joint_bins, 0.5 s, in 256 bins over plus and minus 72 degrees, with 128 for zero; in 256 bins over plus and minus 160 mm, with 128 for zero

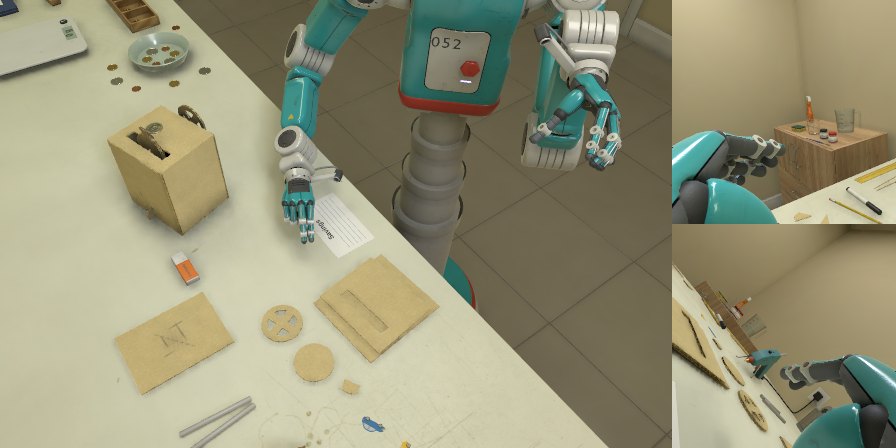R joints -17 30 -1 103 -37 9 63, 335 -197 36, 68 19 -71, 68 19 70, 63, tips 10 -8 81, 15 68 83, 4 70 83, -6 26 43, -14 26 39. L joints 43 2 -5 138 -1 -97 55, 395 110 332, 70 -47 -53, -70 -60 -38, 63, tips 10 8 81, 14 -69 82, 3 -70 83, -8 -70 80, -19 -69 68. Torso joints 325. Camera 876 -46 738, -63 -12 -77, -18 98 0

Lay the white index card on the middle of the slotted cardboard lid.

121 122 128 134 125 127 123 255 129 127 129 128 128 128 128 128 128 128 128 128 128 128 128 128 128 128 128 128 128 128 255 128 128 128 128 128 128 128 128 128 128 128 128 128 128 128 128
